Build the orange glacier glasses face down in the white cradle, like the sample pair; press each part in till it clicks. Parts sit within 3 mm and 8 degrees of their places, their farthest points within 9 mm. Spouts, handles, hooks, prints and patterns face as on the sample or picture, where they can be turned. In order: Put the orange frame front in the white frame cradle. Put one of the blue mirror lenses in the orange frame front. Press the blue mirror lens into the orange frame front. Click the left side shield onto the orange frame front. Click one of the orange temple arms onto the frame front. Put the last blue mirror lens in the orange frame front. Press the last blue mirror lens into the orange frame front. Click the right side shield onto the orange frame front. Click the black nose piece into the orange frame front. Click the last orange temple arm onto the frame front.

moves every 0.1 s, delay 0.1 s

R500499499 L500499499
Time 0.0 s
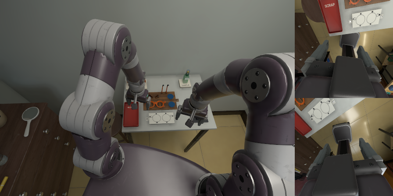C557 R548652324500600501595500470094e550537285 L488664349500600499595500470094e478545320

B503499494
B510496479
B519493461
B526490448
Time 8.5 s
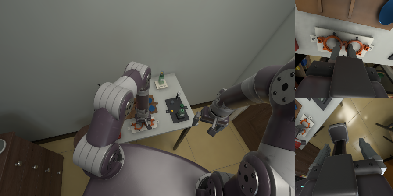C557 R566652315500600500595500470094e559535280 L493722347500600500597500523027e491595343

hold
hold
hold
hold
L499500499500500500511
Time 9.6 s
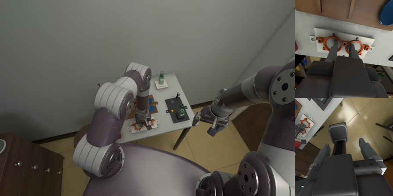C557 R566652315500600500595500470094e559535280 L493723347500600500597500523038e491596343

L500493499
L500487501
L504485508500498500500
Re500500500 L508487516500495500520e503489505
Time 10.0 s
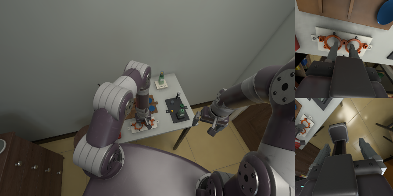C557 R566652315500600500595500470094e559535280 L493720348500600500597500523038e491594343

L514489530500491500500e505494508
L519492542500488500500
L522495548500486500500
L522496547500486500500
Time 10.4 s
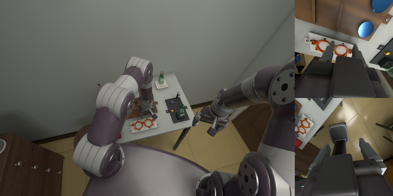C557 R566652315500600500595500470094e559535280 L500716362500600500593500537058e492591345

L519499540500488500500
L514502530501491500500
L508507516501495499500
L503509505
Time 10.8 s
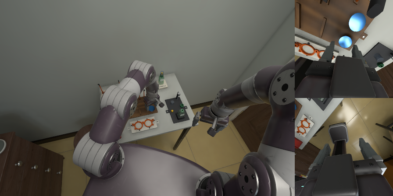C557 R566652315500600500595500470094e559535280 L507717377499600500586501551058e494597347

L500506500
hold
hold
hold
hold
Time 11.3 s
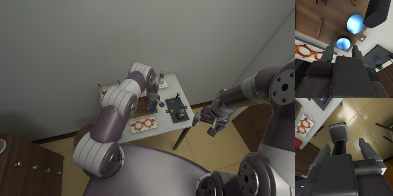C557 R566652315500600500595500470094e559535280 L508719378500600500586500552058e494601347

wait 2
L499504498
L499508498
L499509499
L500506499
L500503499
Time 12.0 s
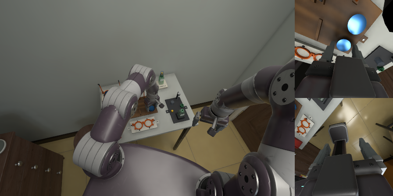C557 R566652315500600500595500470094e559535280 L508722378500600500586500552058e494603347

hold
hold
L499499499500500500485
hold
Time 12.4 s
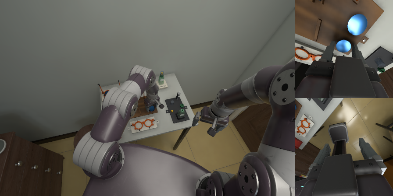C557 R566652315500600500595500470094e559535280 L508723378500600500586500552058e494604347

hold
hold
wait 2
L499493498500499500500
L497487495500498500500
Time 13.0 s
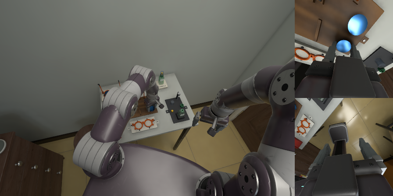C557 R566652315500600500595500470094e559535280 L507723378500600500586500552047e493603347

L490484484500495500500
L481485471500492500500
L473489461500490500500
L469495456500490501500
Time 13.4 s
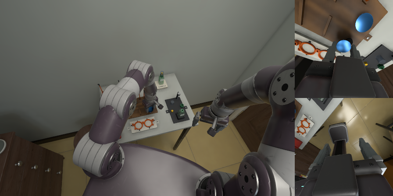C557 R566652315500600500595500470094e559535280 L502717370501600501581499559047e491593346

L468498453499489500500
L470500454499489500500
L474502461500491500500
L479505469500493500500
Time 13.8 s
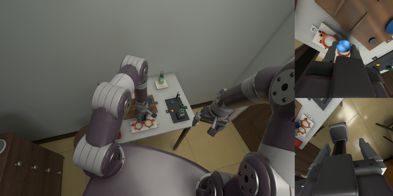C557 R566652315500600500595500470094e559535280 L491716354500600501572500570047e487589345

L487508482499495500500
L495509493
L499506498
hold
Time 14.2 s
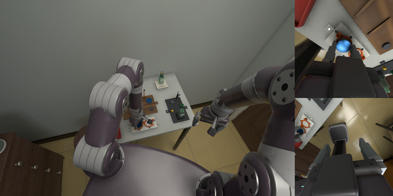C557 R567652315500600500595500470094e559535280 L485719345500600500567500575047e484593345

hold
hold
hold
hold
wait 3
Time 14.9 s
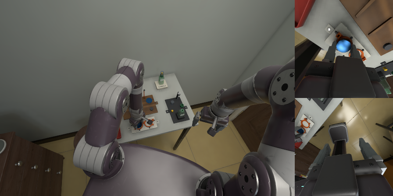C557 R566652315500600500595500470094e559535280 L485720345500600500567500575047e484593345

hold
L501502500
L501504500
L500504500
L500503499
L500502499
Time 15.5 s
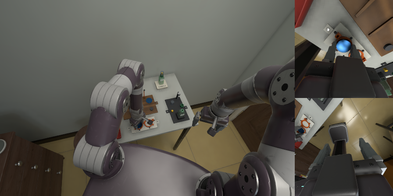C557 R566652315500600500595500470094e559535280 L485721346500600500567500575047e484594346

L500501499501500500510
L500500500501500500506
hold
L500499499
